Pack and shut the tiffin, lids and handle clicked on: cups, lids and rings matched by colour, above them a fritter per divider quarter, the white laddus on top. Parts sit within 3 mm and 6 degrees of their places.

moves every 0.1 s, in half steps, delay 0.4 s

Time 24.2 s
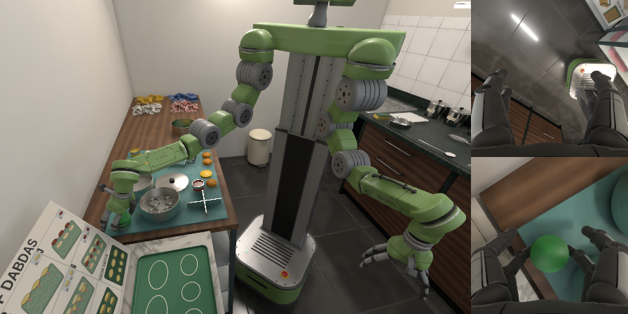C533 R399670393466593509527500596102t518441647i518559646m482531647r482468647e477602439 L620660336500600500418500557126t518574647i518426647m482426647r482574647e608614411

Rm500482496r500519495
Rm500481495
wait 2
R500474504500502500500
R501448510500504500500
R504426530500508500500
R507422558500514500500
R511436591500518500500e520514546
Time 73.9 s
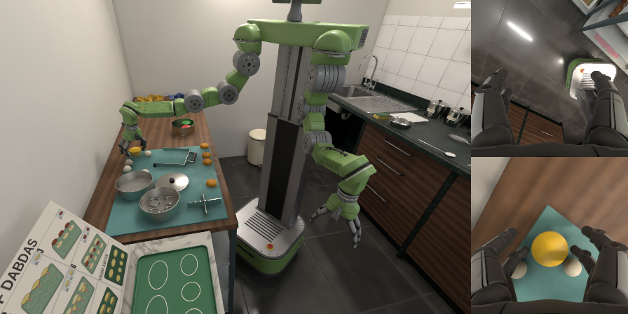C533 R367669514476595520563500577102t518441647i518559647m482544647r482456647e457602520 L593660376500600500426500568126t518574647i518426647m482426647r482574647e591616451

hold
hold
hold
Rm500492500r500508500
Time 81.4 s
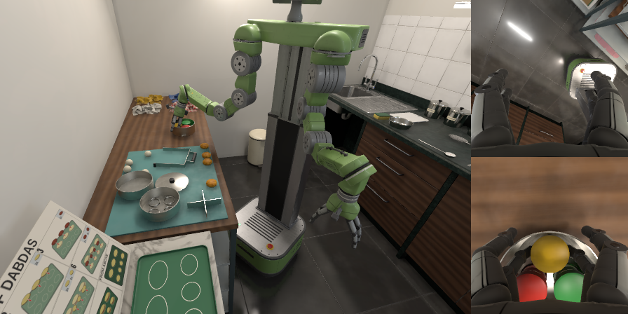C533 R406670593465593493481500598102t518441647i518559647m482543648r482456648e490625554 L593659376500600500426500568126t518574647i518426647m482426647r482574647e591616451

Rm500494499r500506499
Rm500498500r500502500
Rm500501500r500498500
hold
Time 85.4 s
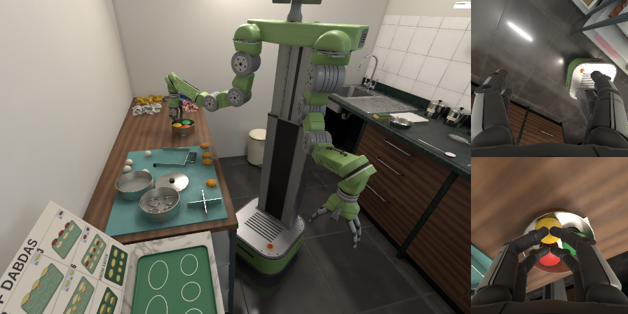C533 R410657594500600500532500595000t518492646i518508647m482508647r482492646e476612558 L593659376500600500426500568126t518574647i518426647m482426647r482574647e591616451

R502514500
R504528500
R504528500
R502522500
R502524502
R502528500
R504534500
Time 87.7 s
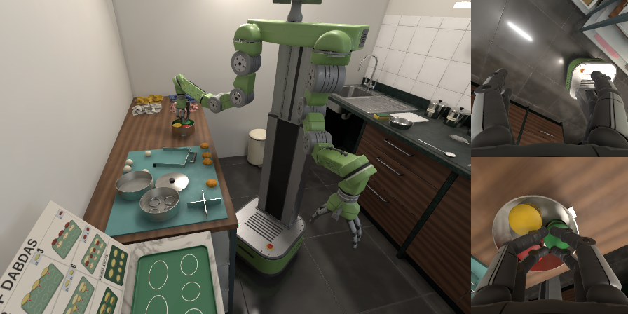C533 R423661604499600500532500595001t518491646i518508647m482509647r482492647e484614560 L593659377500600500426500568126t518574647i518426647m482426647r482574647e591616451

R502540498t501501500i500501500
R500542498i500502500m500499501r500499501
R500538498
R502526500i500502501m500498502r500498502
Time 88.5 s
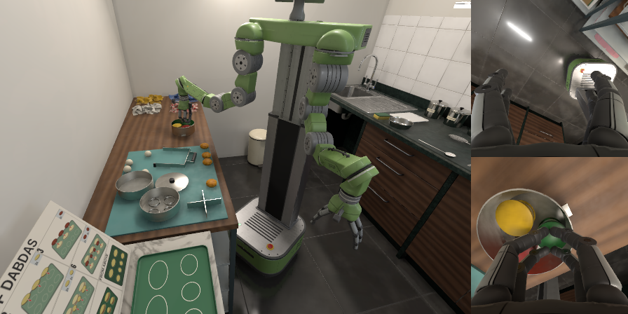C533 R423664604499600501532499595000t518492646i518508646m482509646r482492646e483614560 L594660376500600500426500568126t518574647i518426647m482426647r482574647e590616451

R513482442t499499499r500501498
R517492427m500501500
R516498432
R509508457
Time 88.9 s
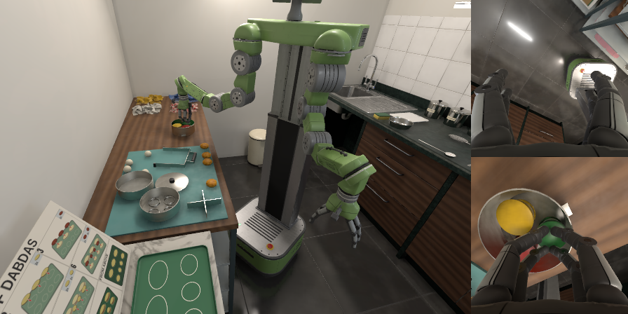C533 R423662602500600500532500595001t518492647i518509647m482507647r482492647e485614558 L592659377500600500426500568126t518574647i518426647m482426647r482574647e590616451

R504518483t500501500m500499500
R500524500
R500528504
R502530502r500500501
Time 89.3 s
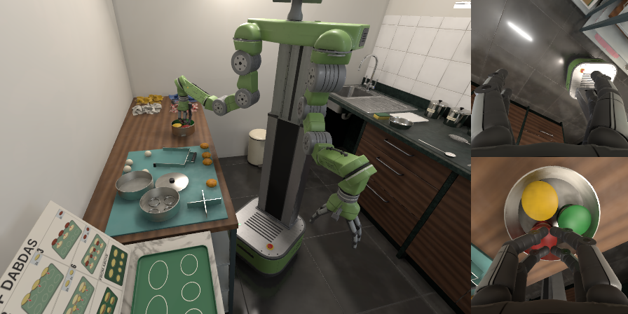C533 R426661589499600501532499595001t518491647i518508647m482509647r482492646e490617551 L593660376500600500426500568126t518574647i518426647m482426647r482574647e590616451

R502536502m500502501r500499501
Rm500503502r500499502
Rt501499501m500504503r500498503
R502524502498500496500t502499501
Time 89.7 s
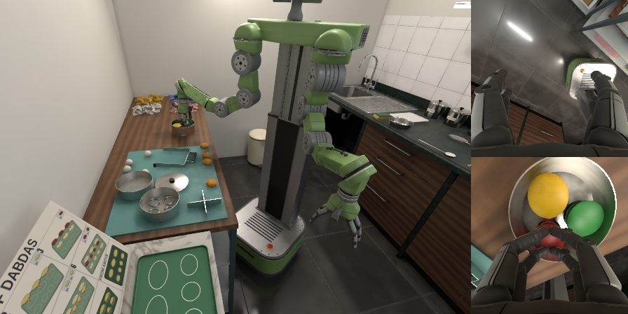C533 R425664589499600501532500595000t518492646i518508646m482507646r482492646e490618551 L593660376500600500426500568126t518574647i518426647m482426647r482574647e590616451

R502512502t502498501i500500501
R502498502
R502486502t499499500m500501500r500498500
R502484502
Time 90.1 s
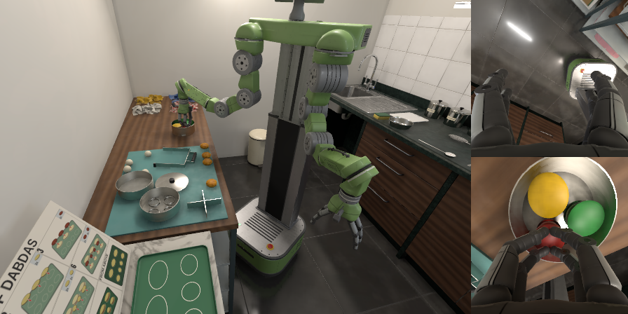C533 R425664589499600501532500595000t518493646i518508646m482507646r482493646e490618551 L593660376500600500426500568126t518574647i518426647m482426647r482574647e591616451

Ri500500499
hold
Rr500501500
R500496500t500497500i500503500m500503500r500498500
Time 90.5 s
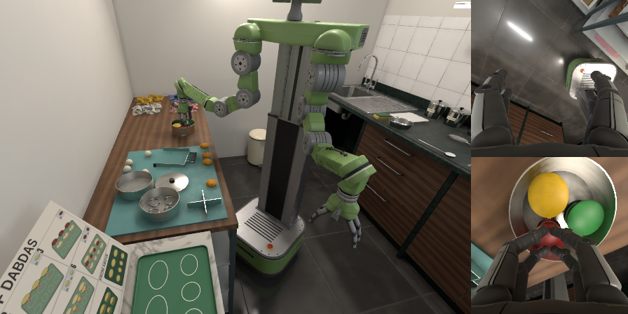C533 R425662589500600500532500595001t519491647i518508647m482509647r482492647e490617551 L592659377500600500426500568126t518574647i518426647m482426647r482574647e590616451

R497480494t500492500i500509500m500508500r500492500
R496464480500502500500t500487500i500514500m500514500r500486500
R486466447500504500500t500484500i500517500m500517500r500483500
R476478416500506500500t500483500i500518500m500518500r500482500
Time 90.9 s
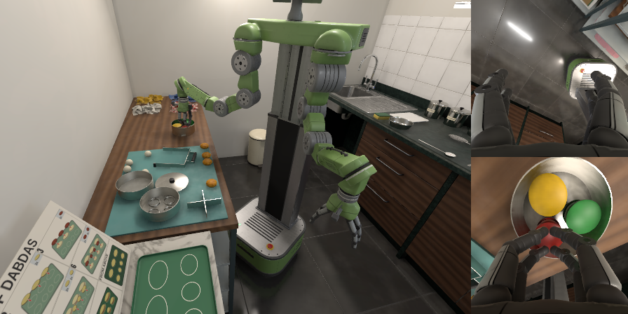C533 R425661589500600500532500595002t518491647i518509646m482509647r482491647e490616551 L593659376500600500426500568126t518574647i518426647m482426647r482574647e591616451

R469488393500508500500t500482500i500519500m500519500r500481500
R464494384500510500500t500482500i500519500m500519500r500481500
R464500382498510500500t500482500i500519500m500519500r500481500
R464500382498512500500t500483500i500519500m500519500r500481500
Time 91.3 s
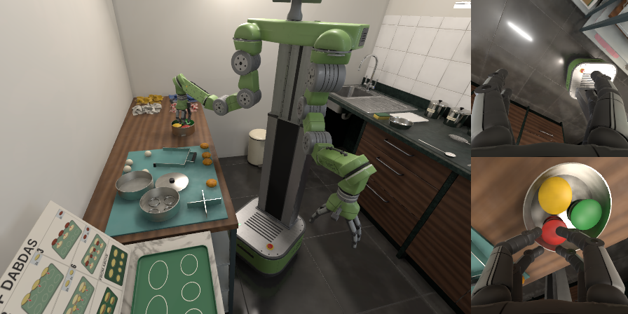C533 R423656581500600500534500594031t518476647i518523646m482523647r482477647e489614548 L593659377500600500426500568126t518574647i518426647m482426647r482574647e590616451

R465500381498512500500t500483500i500518500m500519500r500481500
R464498382498512500500t500482500i500518500m500518500r500482500
R464498382498512500500t500482499i500518499m500518499r500482499
R464498382498514500500t500488499i500514499m500513499r500486499
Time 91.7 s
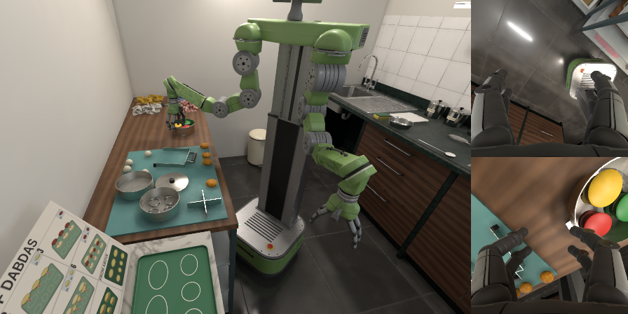C533 R415654557500600501541499591077t518453647i518546647m482546647r482454647e487615540 L593659376500600500426500568126t518574647i518426647m482426647r482574647e590616451

R464498382498514502500t500493500i500508500
R464498382498512502500m500503500
R465498381498512502500
R464498382498512502500
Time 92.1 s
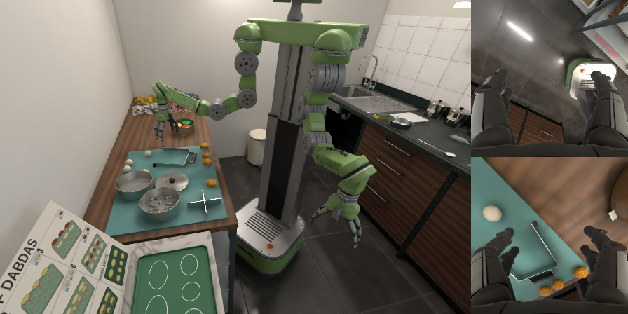C533 R407655531501600501549499587123t518430647i518569647m482569647r482431647e479615533 L593659376500600500426500568126t518574647i518426647m482426647r482574647e590616451

R464496382498512500500
R464496385498510500500
R467498393498510502500
R468498403498508502500
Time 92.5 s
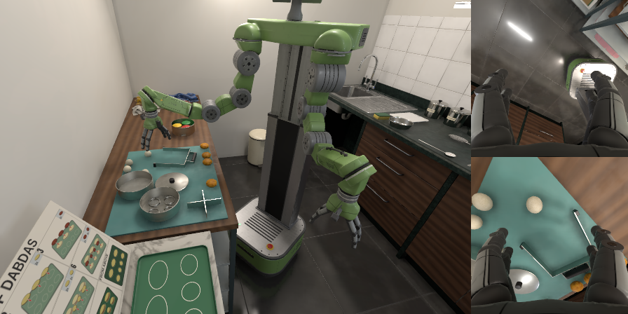C533 R398655503500600501558499581126t518425647i518574647m482574646r482425646e470613522 L593659376500600500426500568126t518574647i518426647m482426647r482574647e591616451

R475496423496506502500
R481496442
R487498463498502502500
R493496477
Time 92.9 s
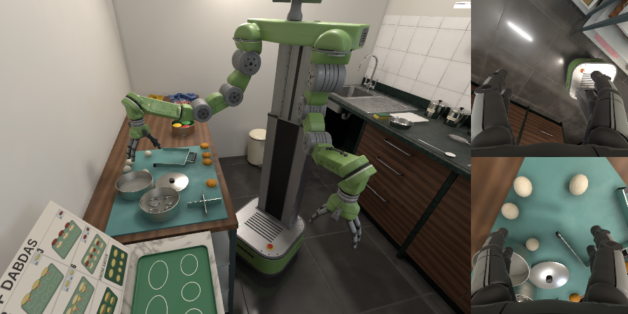C533 R392655482501600501563498577126t518425647i518574647m482574647r482425646e460605510 L593659376500600500426500568126t518574647i518426647m482426647r482574647e591616451

R496498486
R497500492
R498498496
R500498498
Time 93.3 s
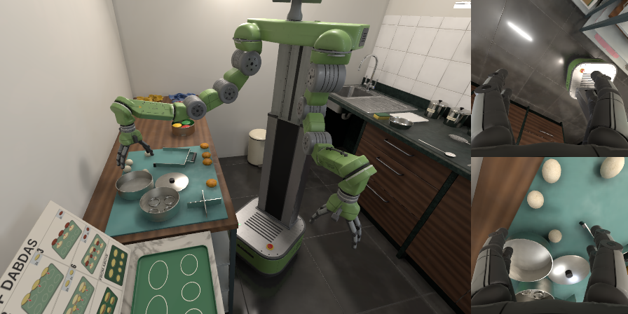C533 R388654469500600501565499576126t518425647i518574647m482574647r482425646e456600504 L593659376500600500426500568126t518574647i518426647m482426647r482574647e591616451

hold
hold
R502498502500502500500
hold
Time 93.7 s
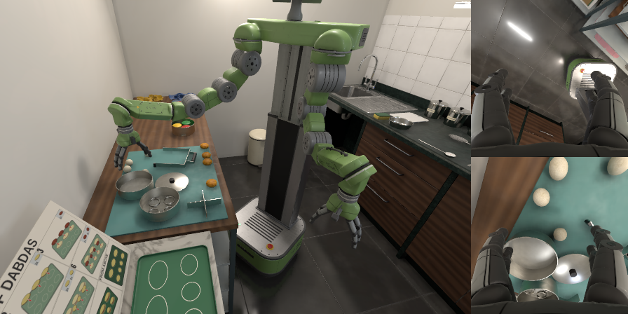C533 R387654468500600500565500576126t518425647i518574647m482574647r482425646e456599503 L593659376500600500426500568126t518574647i518426647m482426647r482574647e591616451

hold
B500500501
B501500511
B502499528
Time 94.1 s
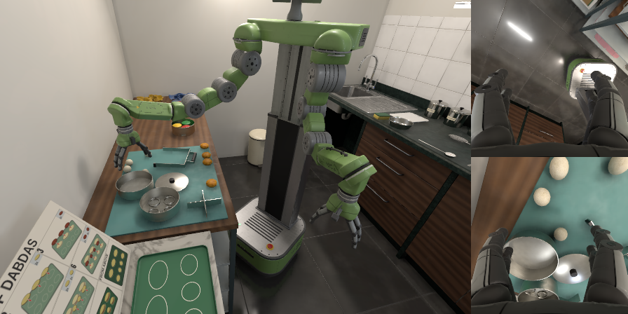C533 R387654468500600500566500575126t518425647i518574647m482574647r482425646e456599503 L593659376500600500426500568126t518574647i518426647m482426647r482574647e591616451

B502499542
B502499545
B502500535
B501500517
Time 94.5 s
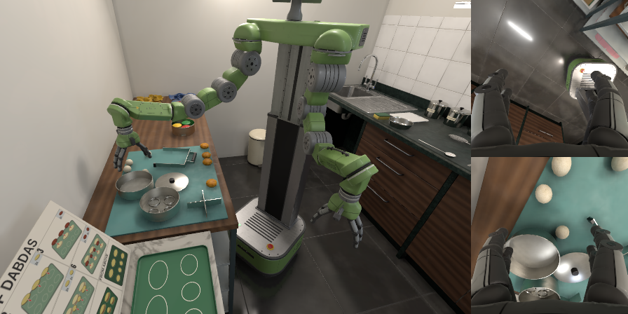C533 R390654459500600500562500579126t518425647i518574647m482574647r482425646e456599499 L599659378500600500423500564126t518574647i518426647m482426647r482574647e592616452

hold
hold
hold
hold
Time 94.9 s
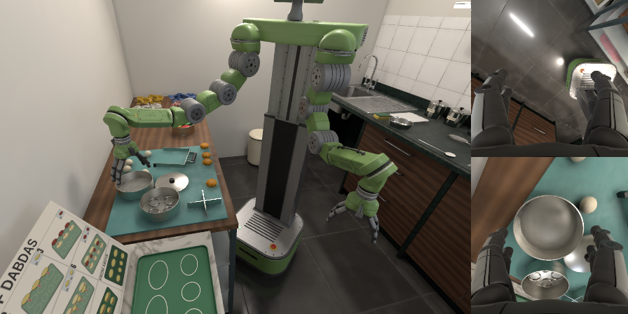C533 R395654443500600501555499584126t518425647i518574647m482574647r482425646e457599487 L611660380500600500418500557126t518574647i518426647m482426647r482574647e598616454

hold
hold
hold
hold
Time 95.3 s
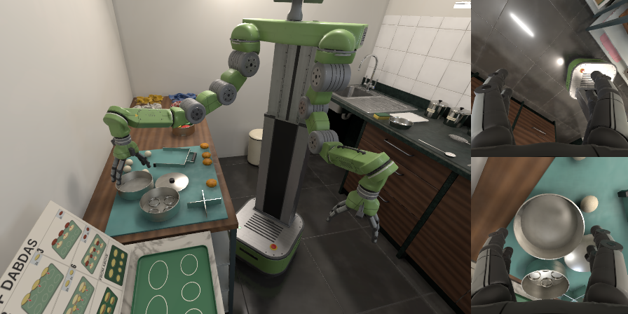C533 R394654444500600500555500583126t518425647i518574647m482574647r482425646e457599488 L610659381500600500418500557126t518574647i518426647m482426647r482574647e598616454

hold
hold
hold
Rt500499499i500501499m500501499r500499499
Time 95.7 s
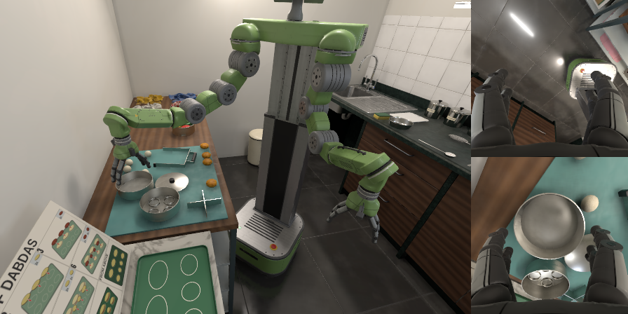C533 R395654444500600500555500583126t518425647i518574647m482574647r482425646e457599488 L610659380500600500418500557126t518574647i518426647m482426647r482574647e598616454

Rt500493495i500508496m500508496r500492496
Rt500483489i500518490m500518490r500482490
Rt500477484i500524485m500524485r500476485
Rt500481485i500521485m500521486r500480486
hold
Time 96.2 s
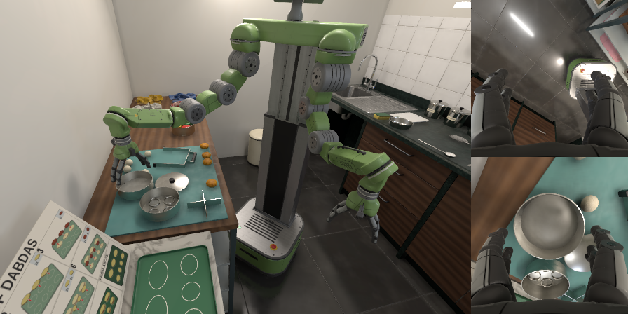C533 R395654444500600500555500583126t518421644i518578645m482578644r482421644e457599488 L610660380500600500418500557126t518574647i518426647m482426647r482574647e598616454

Ri500506495
hold
hold
R504518502t500505504i500494504m500494503r500506504
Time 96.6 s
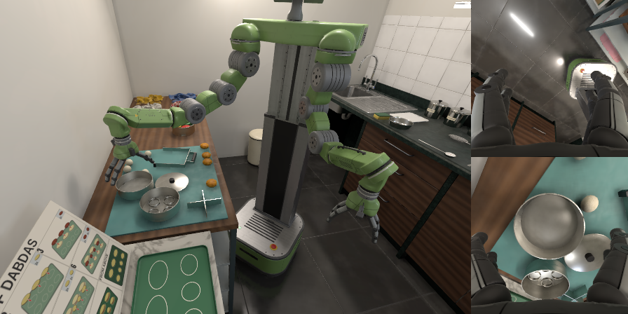C533 R395654444500600500555500583126t518399628i518601629m482602630r482399630e457599488 L610659380500600500418500557126t518574647i518426647m482426647r482574647e598616454

R504540502
R504552500t500505504r500506503
R504550500t500502501i500499500m500501500r500501500
R504540502t500506504i500492505m500493505r500507505
R502528502t500502502i500498501m500498501r500501500
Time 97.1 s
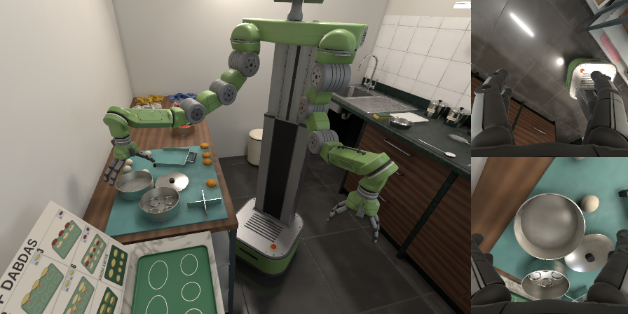C533 R395657444500600501555499583126t518401629i518600631m482599631r482401631e458600488 L610659380500600500418500557126t518574647i518426647m482426647r482574647e598616454

R502518502t500502502i500495504m500495503r500507504
R502512502t500507504i500487507m500488506r500513507
Rt500499499i500501499m500501499r500497498
hold
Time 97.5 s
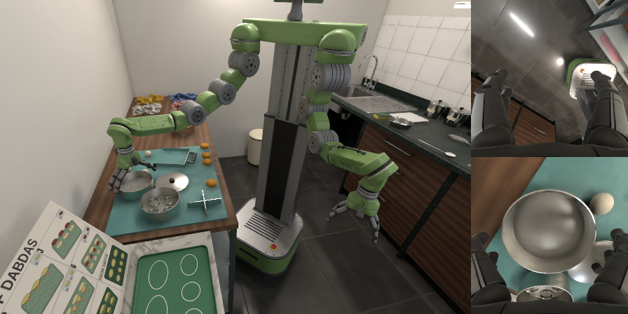C533 R395667443500600501555499583126t518408634i518593635m482593635r482408635e458601488 L610659380500600500418500557126t518574647i518426647m482426647r482574647e598616454

R502500502i500508495
Rt500498499
R502498502t500498501i500495505m500495505r500505505
Rt500509508i500493506m500493506
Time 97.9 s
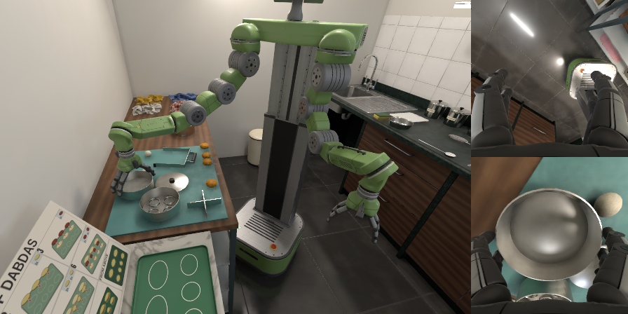C533 R395669443500600500555499583126t518409635i518588637m482589637r482412637e458602488 L610659380500600500418500557126t518574647i518426647m482426647r482574647e598616454

Rt500521513i500489507m500489507r500510506
Rt500517510i500486507m500486507r500513507
Rt500510506i500486507m500486507r500513507
Rt500508504i500486506m500486506r500510505
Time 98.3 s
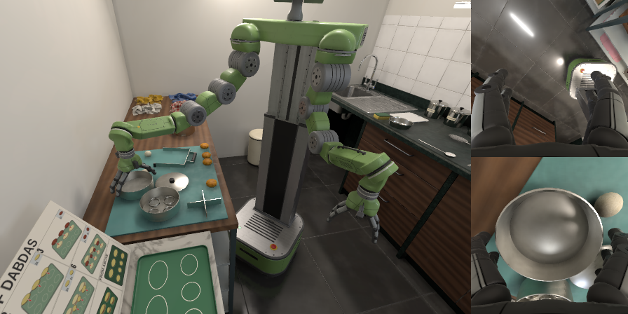C533 R395669443500600500555500583126t518407635i518590637m482590638r482409637e458602488 L610659380500600500418500557126t518574647i518426647m482426647r482574647e598616454

Ri500485506m500485506r500511505
Rt500510504i500485506m500485506r500512506
Ri500486506m500486506r500513506
Rt500510505m500487506
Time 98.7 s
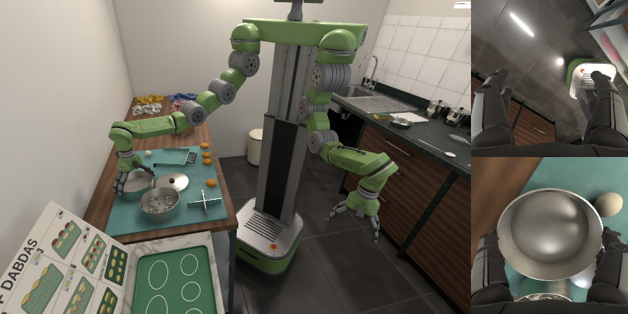C533 R395669443500600500555500583126t519418642i518582642m482582642r482417642e458602488 L610659380500600500418500557126t518574647i518426647m482426647r482574647e598616454

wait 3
R503478506
R501454512
R500434534
R503430562500502500500
R505444592
R504464612500502500500
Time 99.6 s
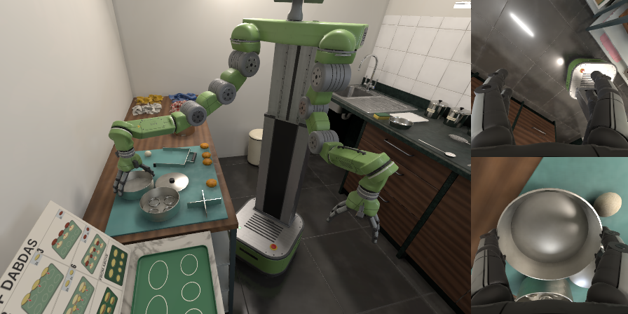C533 R395666444500600500555500583126t519418643i518582642m482583641r482417642e459602489 L610660380500600500418500557126t518574647i518426647m482426647r482574647e598616454

R505482624500504498500
R503490625502504498500
R503492625502504500500
R503490627502504500500
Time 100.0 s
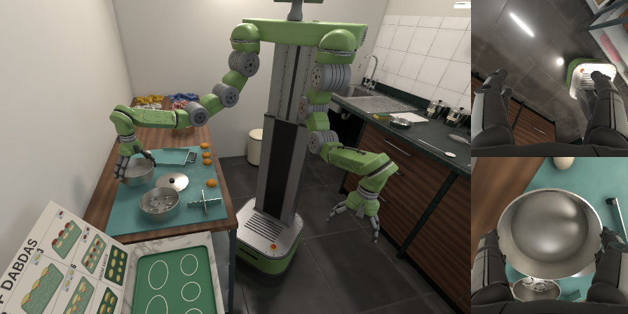C533 R396655458500600500556501583126t519418643i518582642m482583641r482417642e462608499 L610659380500600500418500557126t518574647i518426647m482426647r482574647e598616454

R505490628502504498500
R505490626502504498500
R505492624502504500500
R505492626502504500500
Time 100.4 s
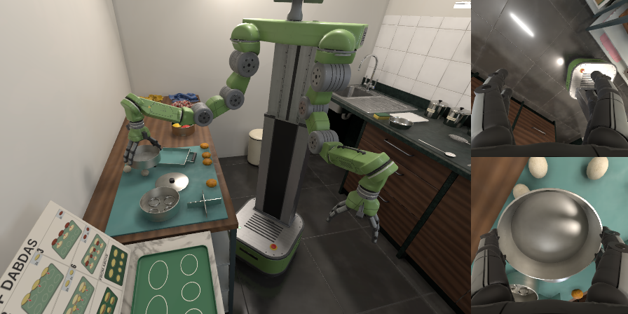C533 R396653484499600499558501581126t519418643i518582642m482583641r482417642e467612511 L610659380500600500418500557126t518574647i518426647m482426647r482574647e598616454

R505492626502504500500
R505490622500504500500
R503490610
R504492598502502500500
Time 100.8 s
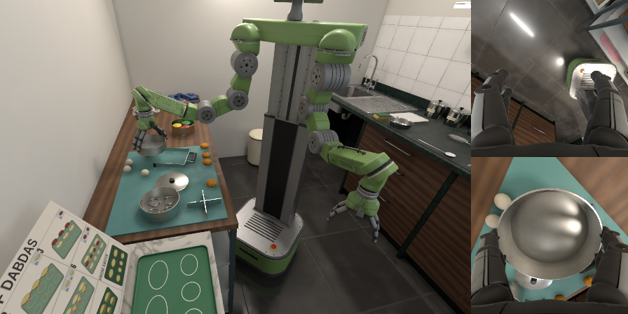C533 R397651513500600500561500579126t519418643i518582642m482583641r482417642e470612522 L610659381500600500418500557126t518574647i518426647m482426647r482574647e598616454

R503494578502502500500
R503492560502502500500
R505494540
R503496526
